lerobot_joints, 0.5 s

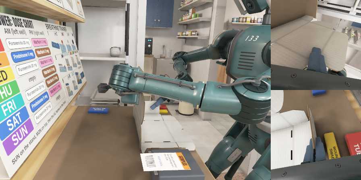R joints 64 57 -100 134 8 -76 94, 423 -188 54, 74 2 -68, 1 -100 -1, 2. L joints 69 31 -61 62 132 -86 9, 528 83 204, -28 -87 -39, -11 -38 92, 0. Torso joints 377. Base. Camera 596 796 387, -8 -97 -24, -100 7 3
{"right_j1.pos": 64.0, "right_j2.pos": 56.8, "right_j3.pos": -100.4, "right_j4.pos": 134.5, "right_j5.pos": 8.0, "right_j6.pos": -75.6, "right_j7.pos": 94.0, "right_grip.pos": 2, "left_j1.pos": 68.8, "left_j2.pos": 31.4, "left_j3.pos": -61.4, "left_j4.pos": 62.4, "left_j5.pos": 132.2, "left_j6.pos": -85.8, "left_j7.pos": 9.3, "left_grip.pos": 0, "t1.pos": 376.7, "forward.pos": 0.0, "left.pos": 0.0, "turn_left.pos": 0.0}

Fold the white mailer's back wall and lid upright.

{"right_j1.pos": 63.9, "right_j2.pos": 56.9, "right_j3.pos": -100.5, "right_j4.pos": 134.4, "right_j5.pos": 7.7, "right_j6.pos": -75.5, "right_j7.pos": 94.1, "right_grip.pos": 24, "left_j1.pos": 65.1, "left_j2.pos": 44.5, "left_j3.pos": -59.6, "left_j4.pos": 64.9, "left_j5.pos": 133.9, "left_j6.pos": -87.1, "left_j7.pos": 5.6, "left_grip.pos": 0, "t1.pos": 377.7, "forward.pos": 0.0, "left.pos": 0.0, "turn_left.pos": 0.0}
